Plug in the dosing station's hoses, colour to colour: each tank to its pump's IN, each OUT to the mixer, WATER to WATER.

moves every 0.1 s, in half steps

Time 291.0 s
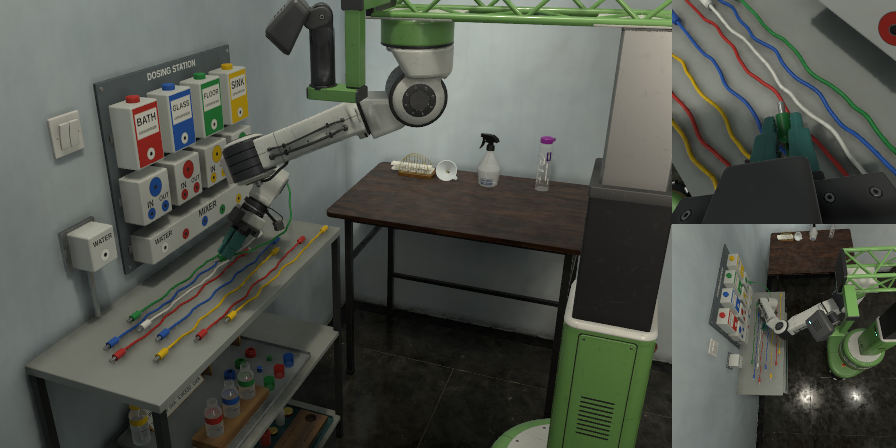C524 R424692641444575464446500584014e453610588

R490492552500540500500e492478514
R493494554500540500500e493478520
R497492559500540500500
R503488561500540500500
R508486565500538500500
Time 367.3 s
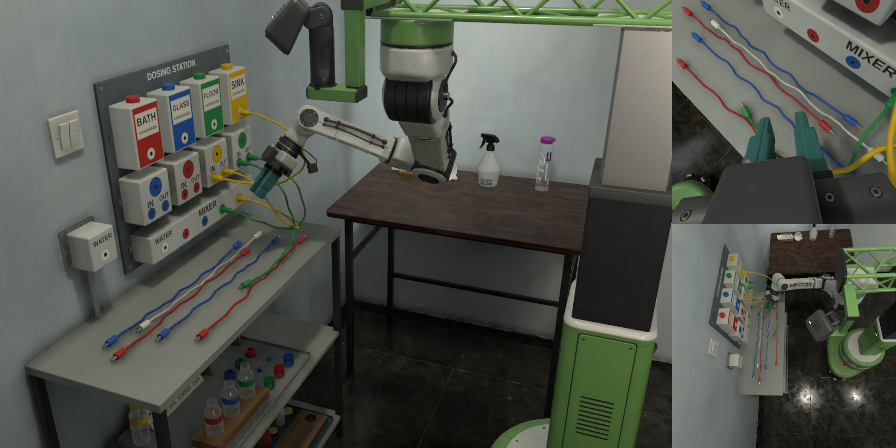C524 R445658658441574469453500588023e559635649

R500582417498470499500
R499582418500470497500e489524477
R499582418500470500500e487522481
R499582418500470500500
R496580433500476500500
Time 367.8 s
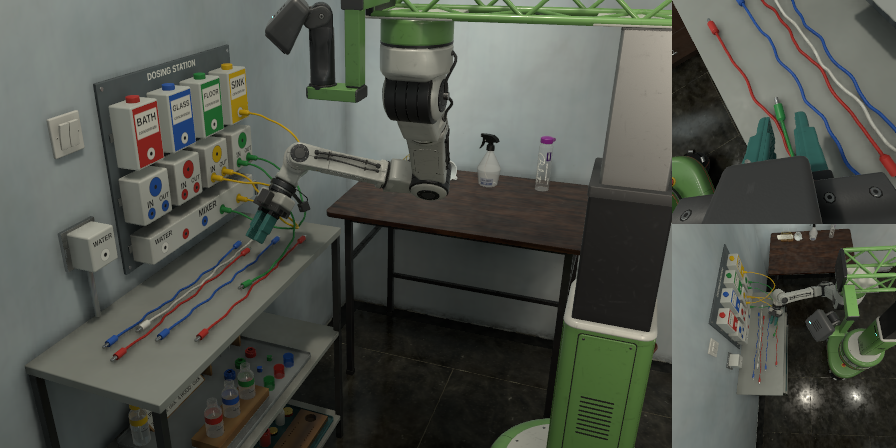C524 R445682634453574452429501570023e556643642

R491578457
R490566476500496500500
R492548487
R493526495
hold
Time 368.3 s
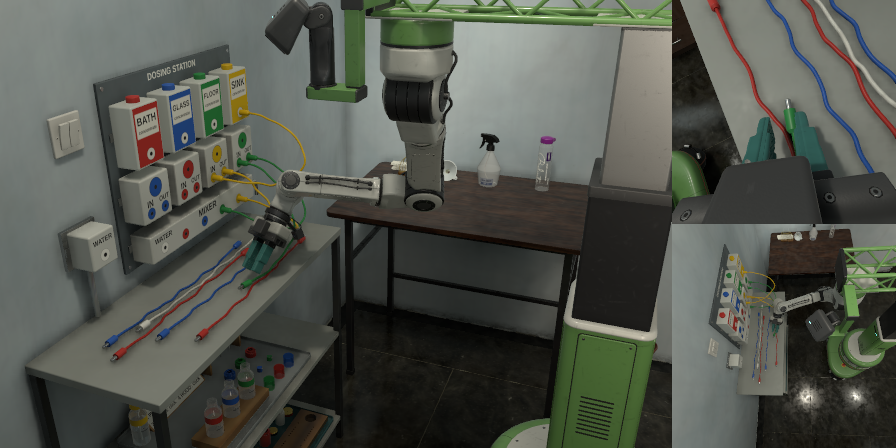C524 R443697627456574449425500566023e552648638

R500500500
hold
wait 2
R492510497
R486520492503498500500
R483524490
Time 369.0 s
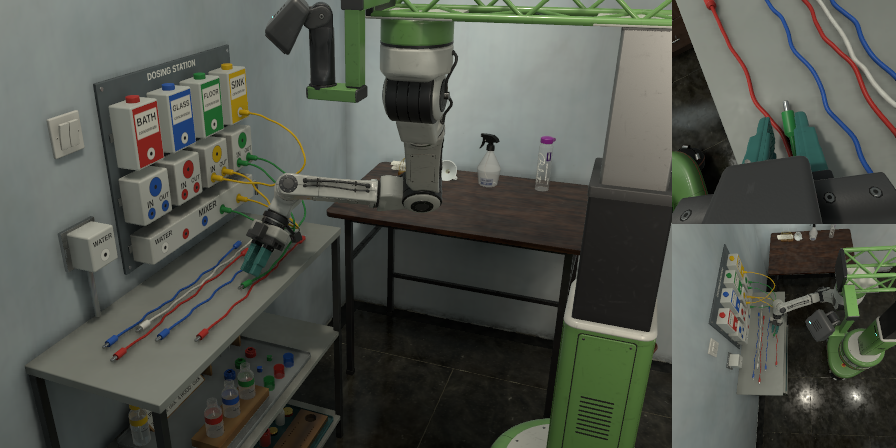C524 R442699627456574449425501566023e551648637

R484522491
R491518496
R496514499
R491508509
R482502514
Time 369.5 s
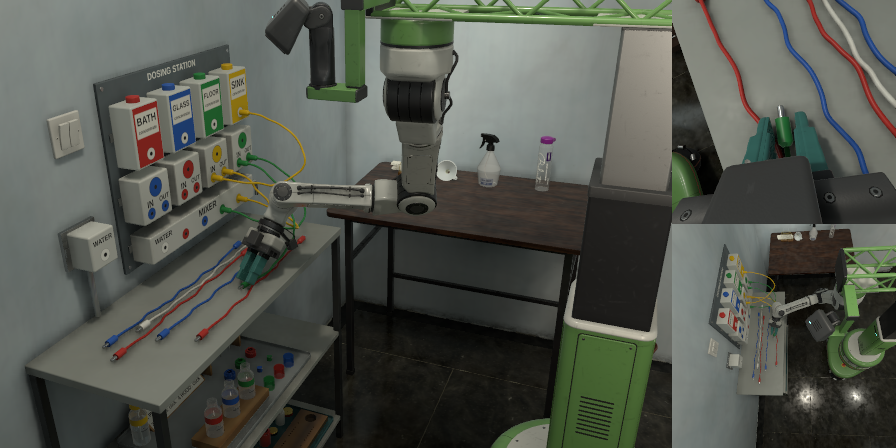C524 R438704626457575450424500565023e547649637

R486500512
hold
R502504504
R505508506
hold
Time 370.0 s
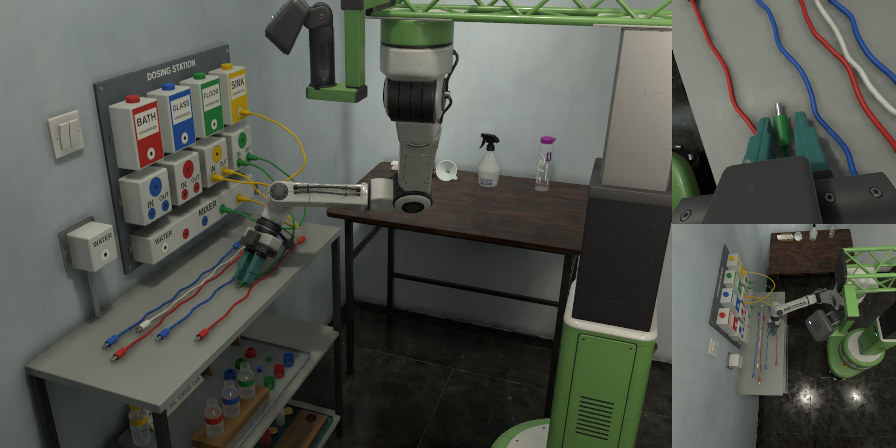C524 R437705628457575450424500565023e545649637

R502502501
R502502501500500500476
hold
hold
hold
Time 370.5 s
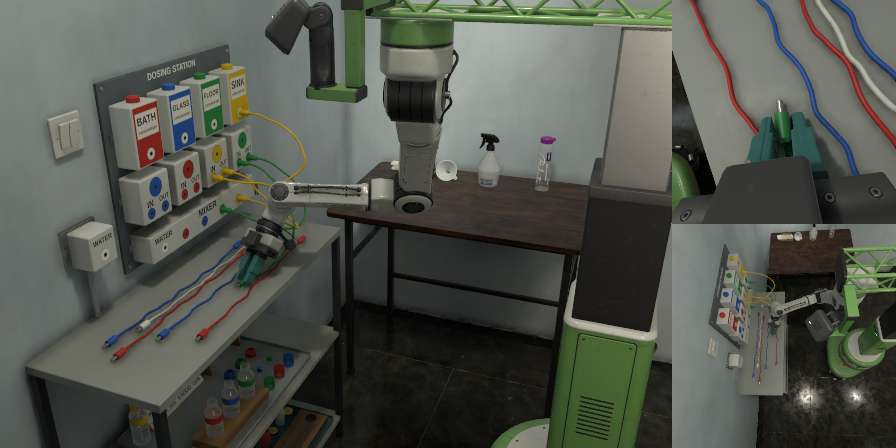C524 R437705628456574449424500565019e546649637

hold
hold
R500496500
R500476500
R500452503500502500500
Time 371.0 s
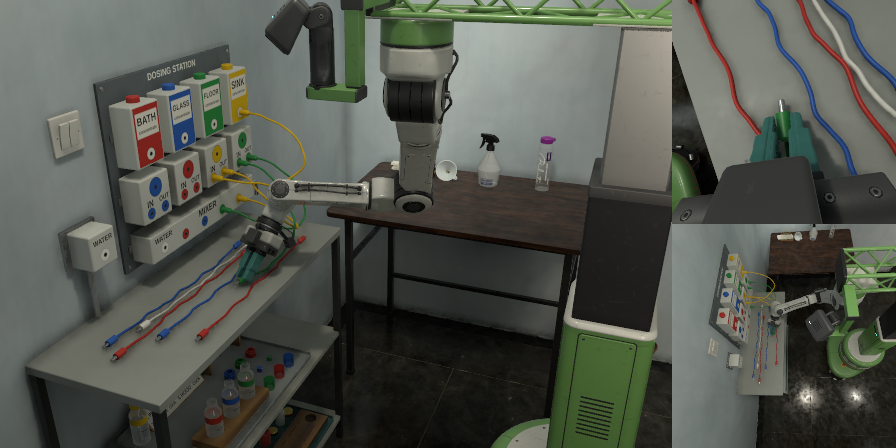C524 R437704628456574450424500565014e546649638

R508426513500510500500
R516408526500520500500e538484512
R522400538500528500500
R525400545500534500500
R527402549500536500500
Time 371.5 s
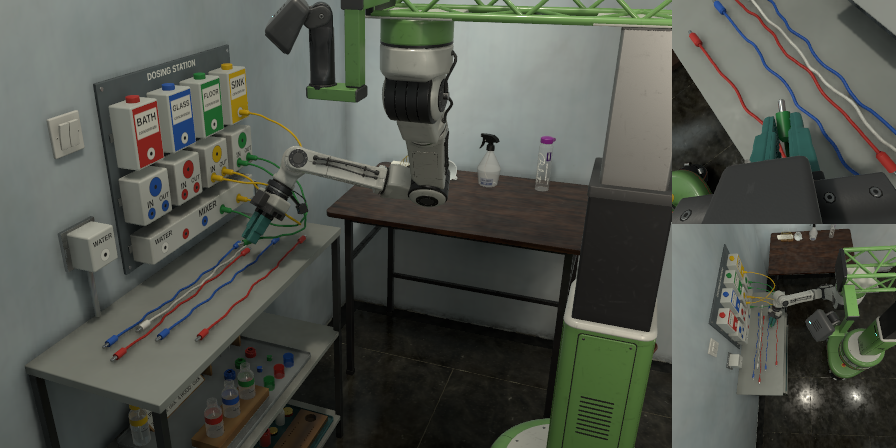C524 R442677637446575462442499581014e556645640

R526402553500538500500
R525404557499538502500
R523406561499538502500
R524408566500536500500
R523410571500536500500
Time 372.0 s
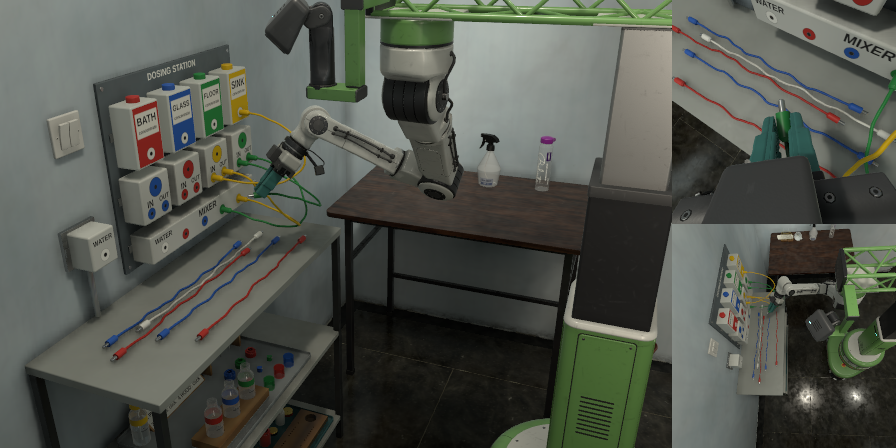C524 R449652654436575482473500596014e563642641

R525412572500538500500e514468529
R524416573500538500500e511464533
R514422576500538500500e500462534
R498428575500540500500e485462538
R473436569500540500500
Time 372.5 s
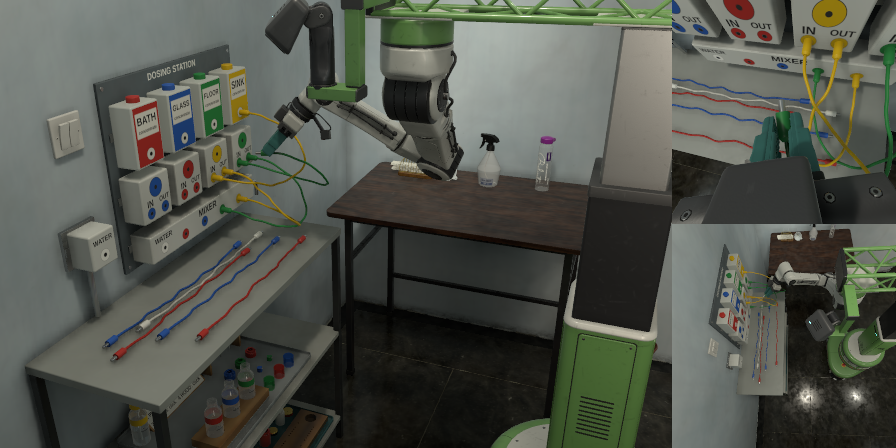C524 R452631673434575506509500600014e563632650

R450446563502538501500
R425458557502538501500
R411466552502536501500
R413472543502526501500e414458535
R424476534502516501500e431458527
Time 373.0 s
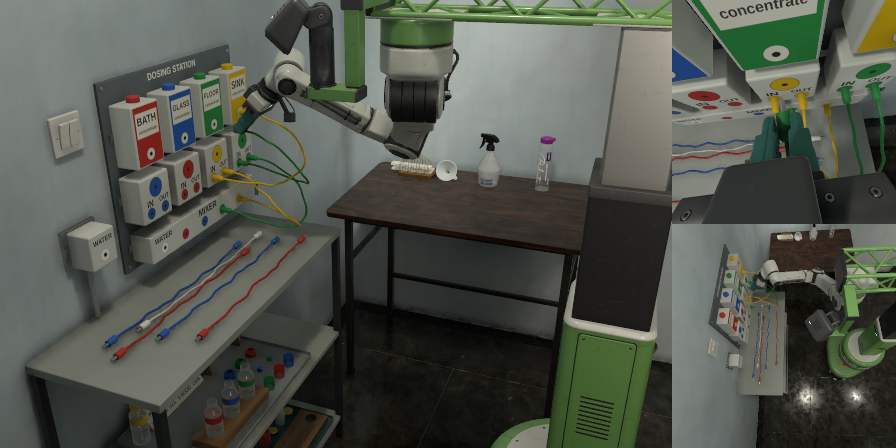C524 R432621687438575525537500593014e543622661

R444482527502510501500
R461490517
R481496509
R496498502
hold
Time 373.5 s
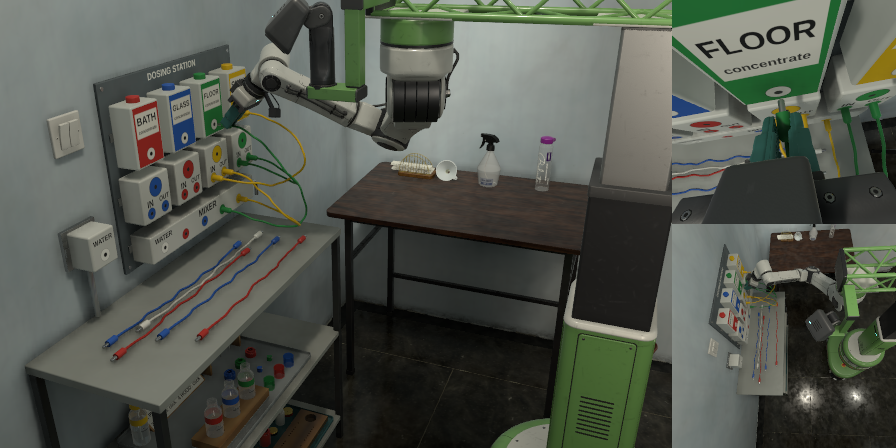C524 R425619690439574527540500592014e535617664

hold
hold
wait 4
R494500501498500499500
R489502505
R487500505498498499500
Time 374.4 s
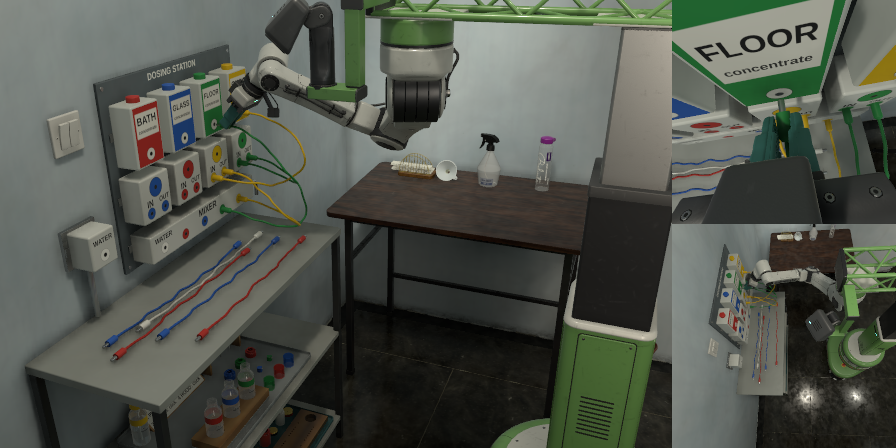C524 R424620691439575527540500592014e534616664

R487498505
R487498505
R484500506
R479500509502500501500
R477500511502500504500
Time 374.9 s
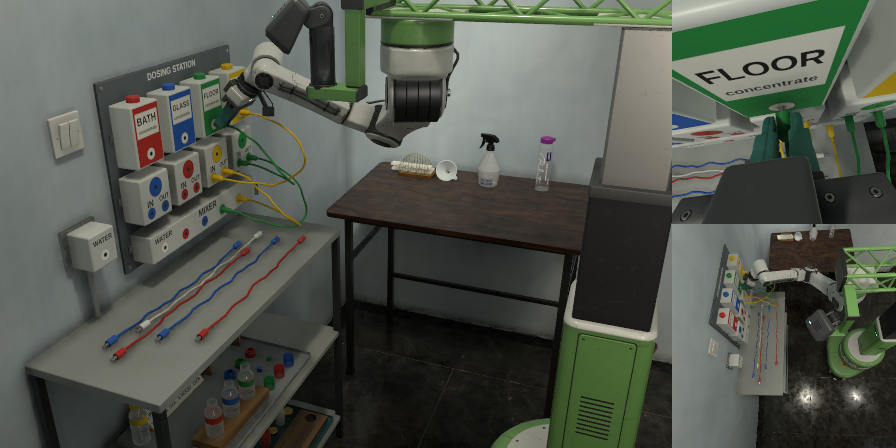C524 R420619692439575526539500592014e531615665

R475498511
R471498514503502507500
R472498512504502508500
R471498514
R471498514
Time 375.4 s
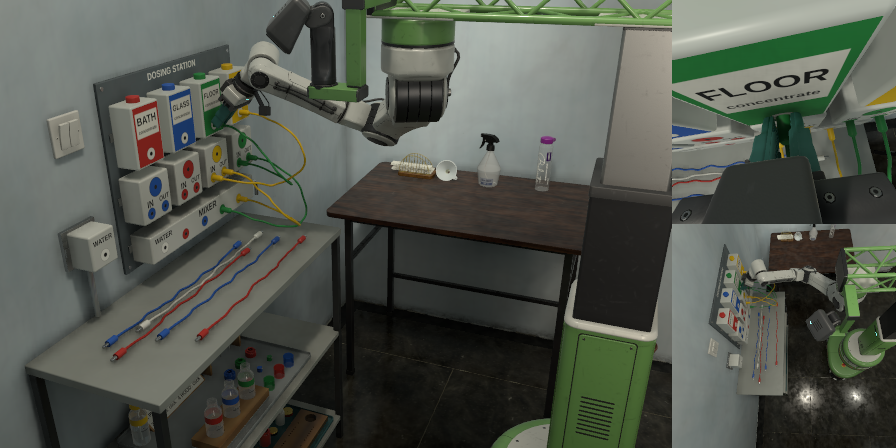C524 R418619693440575526539500592015e529614665

hold
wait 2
R481500509
R491500506504500505500
R500500500502500504500e510502500
R508500496
